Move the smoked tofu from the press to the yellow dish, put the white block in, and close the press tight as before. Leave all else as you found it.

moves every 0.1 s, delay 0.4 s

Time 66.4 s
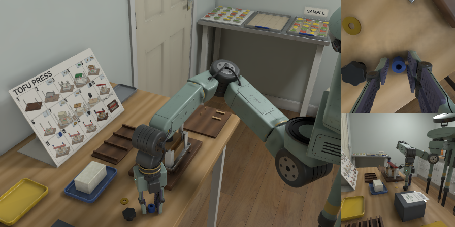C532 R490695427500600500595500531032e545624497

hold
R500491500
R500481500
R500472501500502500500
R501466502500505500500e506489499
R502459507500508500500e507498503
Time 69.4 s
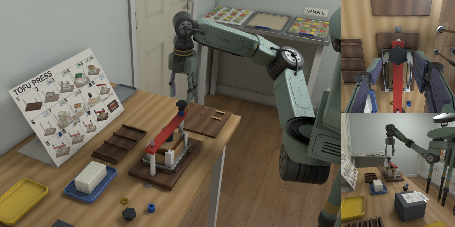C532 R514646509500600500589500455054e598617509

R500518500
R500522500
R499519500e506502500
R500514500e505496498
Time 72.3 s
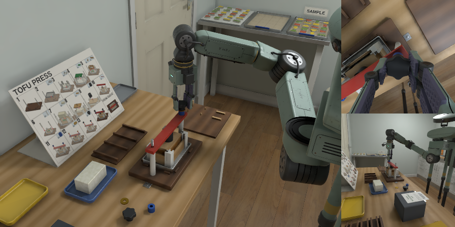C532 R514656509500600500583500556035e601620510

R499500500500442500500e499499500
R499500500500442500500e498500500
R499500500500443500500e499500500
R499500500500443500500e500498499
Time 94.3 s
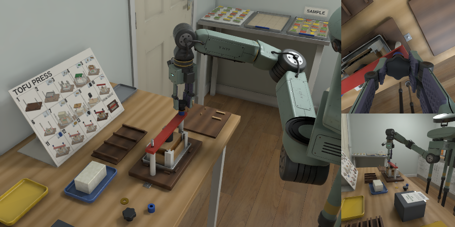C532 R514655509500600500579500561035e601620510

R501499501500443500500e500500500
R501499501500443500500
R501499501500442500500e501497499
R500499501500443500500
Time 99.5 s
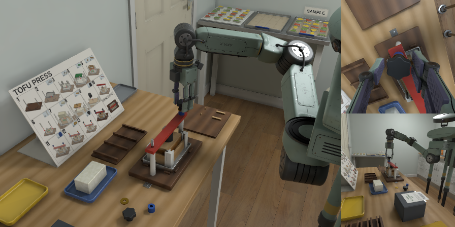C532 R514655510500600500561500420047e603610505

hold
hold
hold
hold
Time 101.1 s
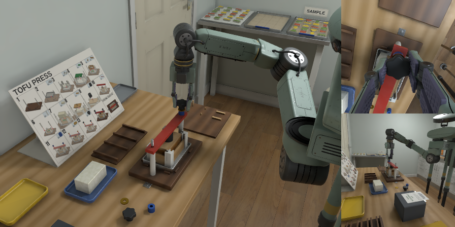C532 R514655509500600499600500494035e601618509

R500499500500444500500e500498499
R500499501500443500500e501498499
R500499501500444501500e500500500
R500499501500444500500e501498499
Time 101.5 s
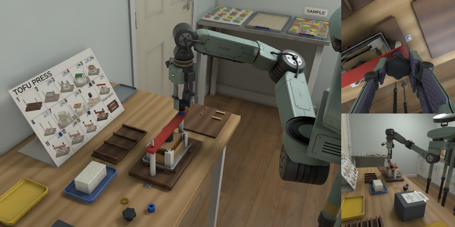C532 R514655509500600499574500567035e600620510

R500499500500443500500e500498499
R500498500500444501500e503495498
R500498501500444500500
R500498501500444500500e499499500
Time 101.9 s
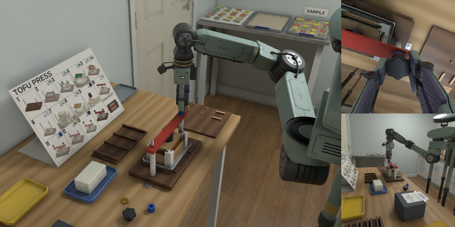C532 R514655509500600500503500600035e600620510

R500498501500444500500e500501500
R500498501500444500500e501497499
R500498501500444500500e500499500
R500498501500444500500e499502501
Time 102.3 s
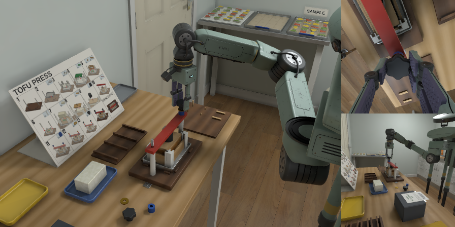C532 R514654509500600500431500572035e600620510

R500498501500443500500e500498499
R500498501500444500500e500498499
R500497501500444500500e501495498
R500497501500446500500
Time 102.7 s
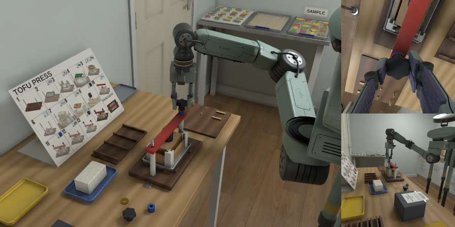C532 R514654509500600500400500501035e601620510

R500497501500458500500
R500500500500472500500
R500501500500487500500
R500500500500495500500
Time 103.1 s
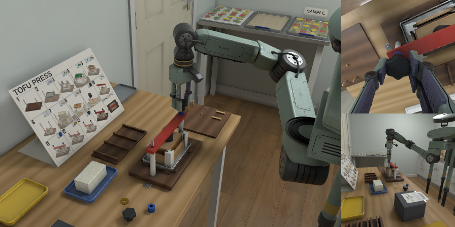C532 R514654509500600500429500429035e601620509

R500500500
hold
R500499500
R501493501500501500500
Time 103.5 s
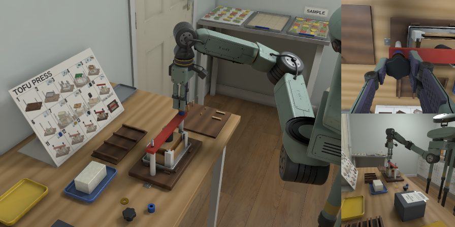C532 R514654510500600500458500409035e600622511

R504486503
R512486508500502500500
R522491514500504500500e520495496
R532502521500505500500e531499496
R538512525500506499500e540496492
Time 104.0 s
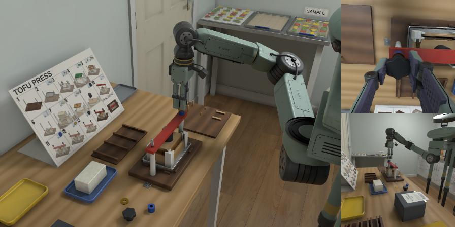C532 R514653510500600500458500409035e600622510

R538523526500507499500e540502492
R535531524500507499500e536511494
R530540520500506500500e531521497
R524544517500506500500
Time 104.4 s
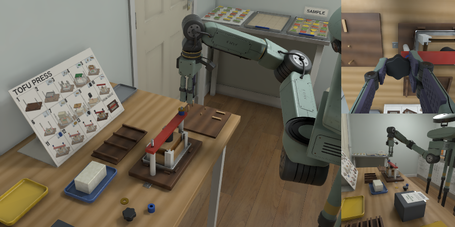C532 R523649515499600500454500411035e607620509

R518547512500507500500
R513549509500507500500
R508546505500506500500
R505540502500505500500
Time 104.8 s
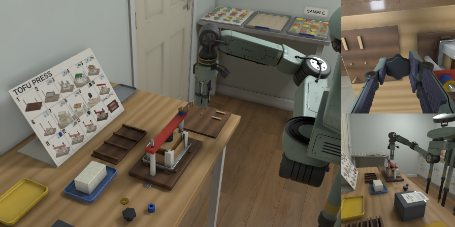C532 R537662525500600500446500416035e622624506

R502531501
R501521501501502500500
R500512500
R500507500500500500513
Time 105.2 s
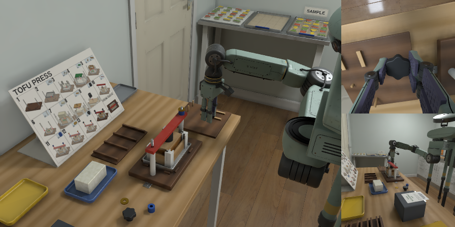C532 R543681529500600500438500422035e629635506

hold
hold
hold
hold
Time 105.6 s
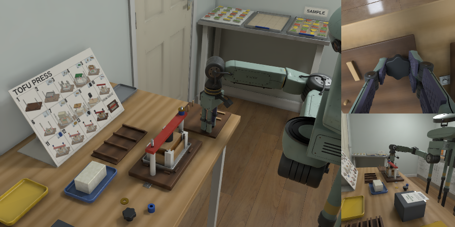C532 R544691529500600500435500424035e631639506

hold
R500491500
R500481499
R500472499500501500500
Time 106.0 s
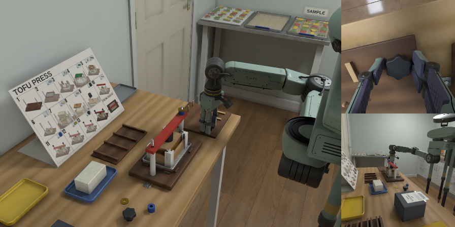C532 R544692529500600500436500423048e631640506

R499470499500503500500
R497461498500504500500
R493453496500506500492
R487448492500507500500
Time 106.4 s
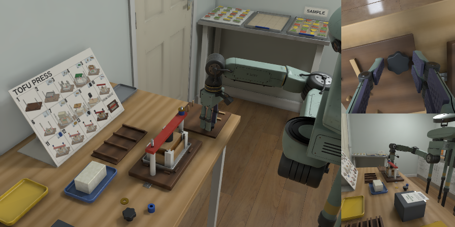C532 R544687529500600500436500424048e631638506

R481449487500507500500
R473455482500507500500
R467463478500507499500
R460473473500508500500e463474500
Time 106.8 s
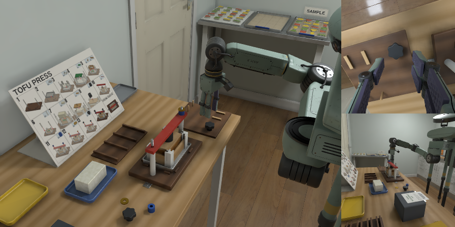C532 R542670528500600500430500428046e628630506

R459485472500507500500e463480500
R463497475500506500500e468488501
R470508480500505500500e475496502
R480516487500504501500e486502503
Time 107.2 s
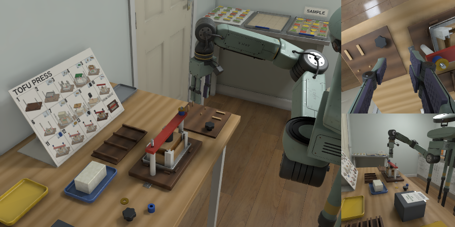C532 R532653521500600500424500435040e617618506

R491520494
R498516499
R501511500
hold
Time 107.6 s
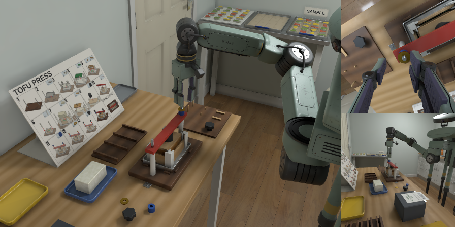C532 R515652510501600501418501443040e604612506

hold
hold
hold
R500500501500500500473
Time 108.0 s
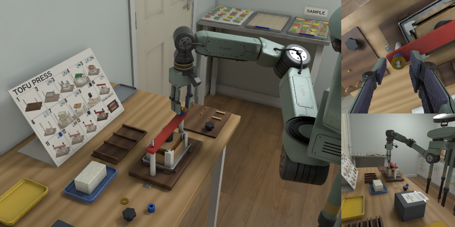C532 R514658509500600500418500443040e603614507

hold
hold
hold
hold
R500500500
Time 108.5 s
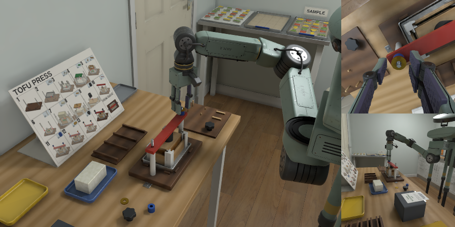C532 R514658510500600500418500443036e603615507

hold
hold
R500492500
R501484501
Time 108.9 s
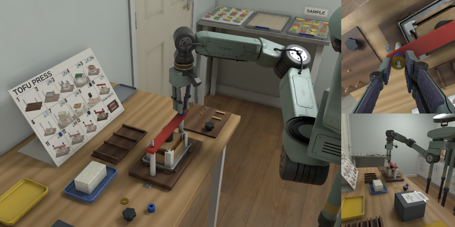C532 R514658510500600500418500443023e603615507

R504480506500502500500
R508482514500503500500
R515491527500504500500
R521502538500505499500
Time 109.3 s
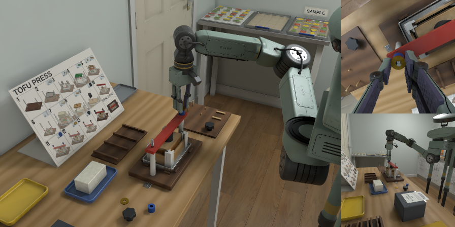C532 R514656510500600500418500443023e603614507

R524517543499507500500
R523527542500507500500
R520537537501507500500e517517503
R516543530501507500500
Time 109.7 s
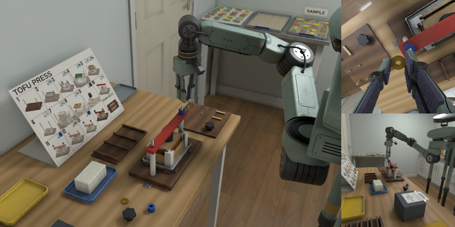C532 R519650517500600500415500447023e605612506

R513549524500507500500
R510551518500506500500
R507551512501506500500
R504546507501506500500
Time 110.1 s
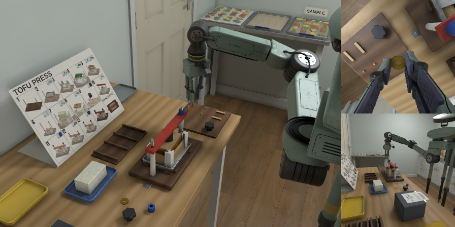C532 R528662534500600500410500456023e612619508

R502535503500504500500
R500525500500502500500
R500515500
R500508500500501500512
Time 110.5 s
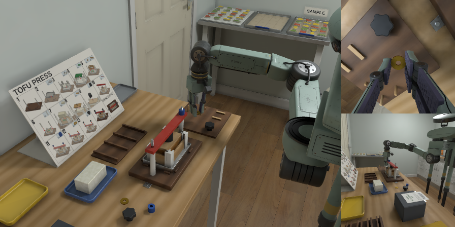C532 R532683540500600500407500464023e616629510

R500503500
R500502500500500500500
hold
hold
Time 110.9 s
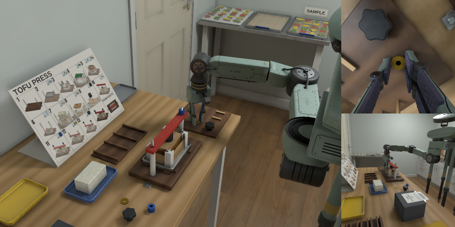C532 R532693541500600500406500467023e617634510

hold
R499492500
R499481499500501500500
R498467498500503500500
R498459495500505500500
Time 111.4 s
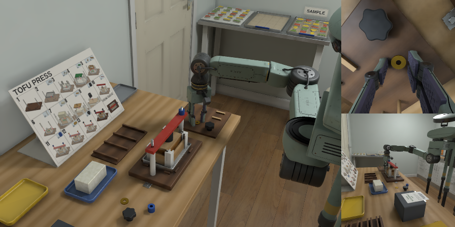C532 R532693541500600500405500467035e617634510

R495452491500506500500
R493452487500506500500
R490453482500506500500
R487457477500506500500
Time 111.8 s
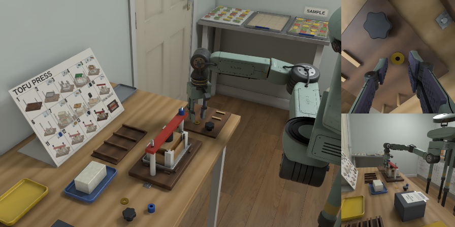C532 R532686541500600500405500469035e617631510

R483461470499506500500
R481467466499507499500
R479475462500507499500e484478493
R478483460500506500500e483488497
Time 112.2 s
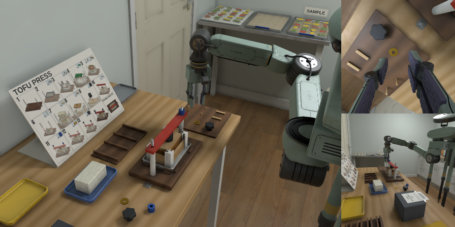C532 R529666536500600500403500477035e614621508

R480494464500505500500e483503504
R485504473499504500500
R491514484
R496520491499501500500
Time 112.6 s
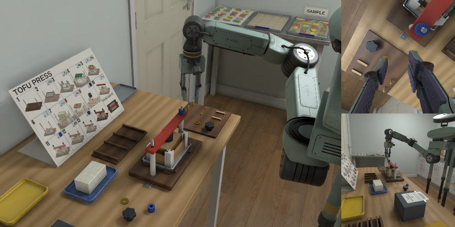C532 R521652522501600500401501487035e608611505

R499522498500501501500
R500520500
R500514500
R500508500
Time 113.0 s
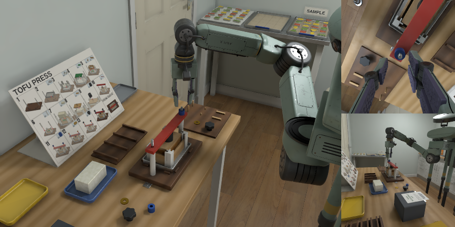C532 R515651511500600500400500492035e602612506

R500504500
hold
hold
hold
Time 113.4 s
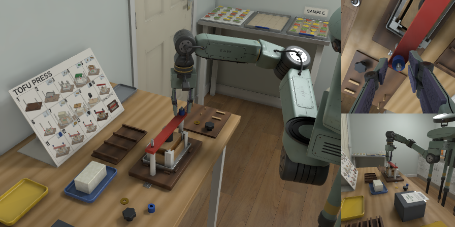C532 R514660509500600500400500494035e603616508

R500500500500500500474
hold
hold
hold
hold
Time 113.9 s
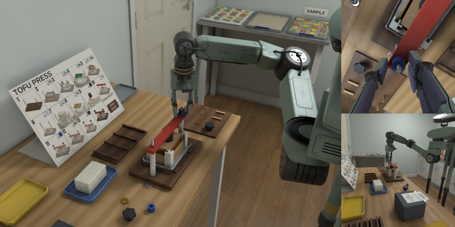C532 R514661509500600500400500494035e604617508

hold
hold
hold
hold
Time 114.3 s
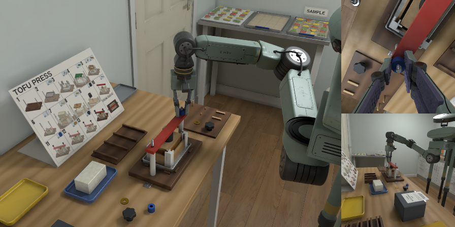C532 R514661509500600500400500494020e604617508

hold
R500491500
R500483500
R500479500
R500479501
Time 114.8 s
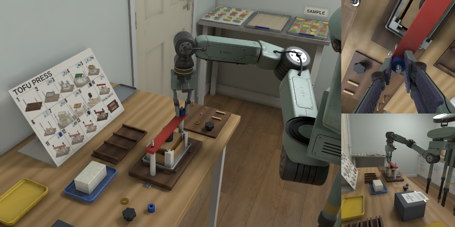C532 R514661509500600500400500494019e604617508

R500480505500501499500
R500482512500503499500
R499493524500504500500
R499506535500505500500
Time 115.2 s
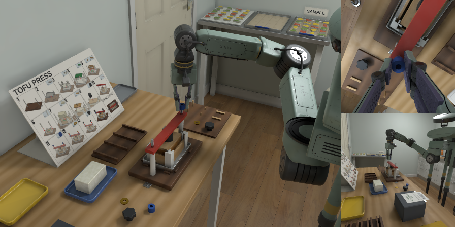C532 R514655509500600500400500494019e603614507

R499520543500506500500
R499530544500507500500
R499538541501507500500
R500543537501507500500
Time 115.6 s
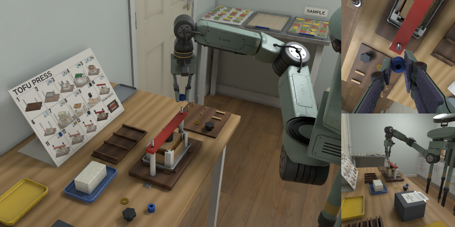C532 R514650516500600500400500498020e601612506

R499548531501507501500
R499551526501507501500
R499550517501506500500
R500546511500506500500
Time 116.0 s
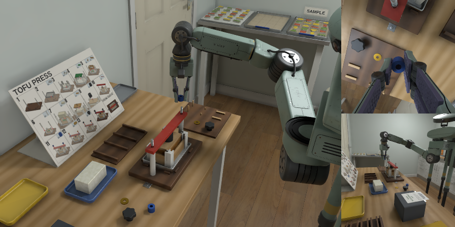C532 R514662534501600499400501507019e599619509

R500535505500504500500
R500524502
R500514500501501500500
R500508500500501501513
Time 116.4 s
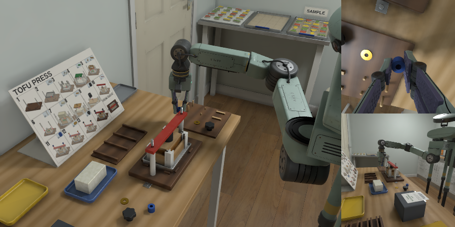C532 R514680543501600499401501516019e598629512

hold
R500501500500500500500
hold
hold
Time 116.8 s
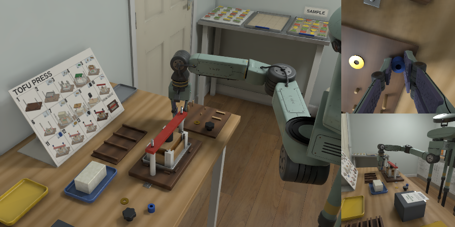C532 R514692544501600500402501520019e599634514

hold
R500490500
R500480500
R500470499500501500500
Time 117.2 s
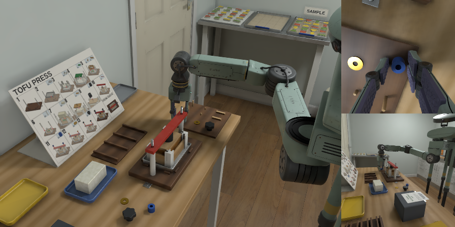C532 R514692544500600500402500520032e599635514

R500465498500502500500
R499457494500504500500
R497450489500505500516
R496449481500505500500
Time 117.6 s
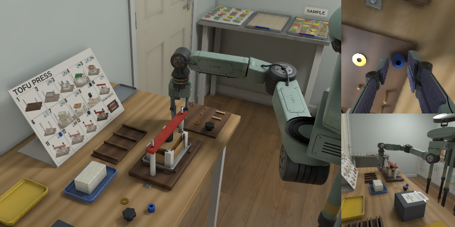C532 R514687544500600500402500520032e599633513

R495452473500505500500e496471490
R493459464500505500500e497471489
R491465457500505500500e496476490
R491477452499505499500e496482492
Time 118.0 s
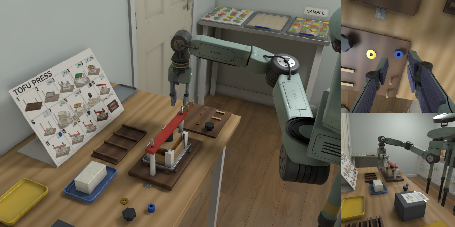C532 R513669541500600500403500526034e598624511

R490485447499505499500
R489494445500505500500
R489502444500505500500e491504502
R489509445499505500500e488509505
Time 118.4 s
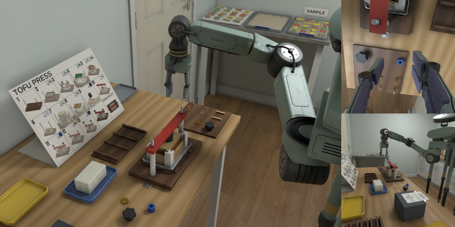C532 R510652525500600500405500533048e596613507

R489515448499505500500
R491518456499505500500e488505502
R494520467499504500500e487517507
R496523481e491521509
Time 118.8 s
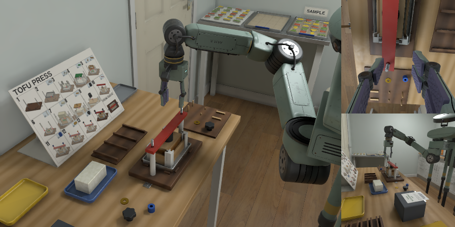C532 R506650505500600501408500538048e594609505

R498522493
R500516499
R500510500
hold
